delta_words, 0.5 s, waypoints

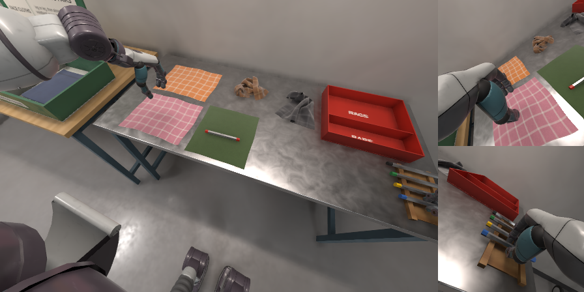R 724 551 116, 10 96 27, 34 -29 89, 9, tips 21 44 152, 29 73 155, 6 74 154. L -249 392 517, 0 100 -1, -41 -1 -91, 50, tips 21 -23 153, 30 -93 155, 6 -93 154. Base. Head 24 57. Camera 585, 0 84 54, 100 0 0

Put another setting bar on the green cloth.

R left 7 up 32 close 9t502520493i499484494m501494497 L right 0 close 1t500500500i500500500m500500500 E500500
